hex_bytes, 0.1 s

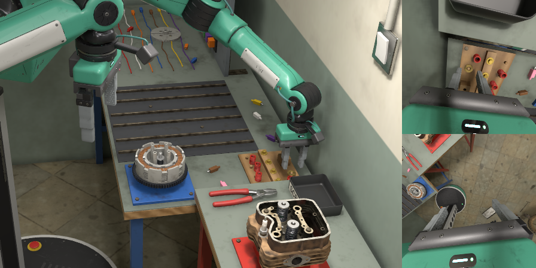R -141 636 978, 0 100 0, -20 0 -98, 110. L 313 1089 1480, -1 100 -1, -97 -1 -22, 36. Base. Camera 1138, 3 56 83, 100 -5 0

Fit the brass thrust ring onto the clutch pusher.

8008008008008008000007FC80584A800800800AB6800800800
